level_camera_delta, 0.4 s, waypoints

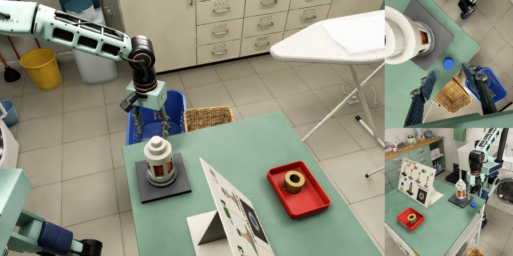R -141 701 654, -1 100 0, -95 -1 33, 70. Camera 1652, -2 73 69, 100 2 0

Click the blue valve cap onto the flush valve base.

R501550501500473500500
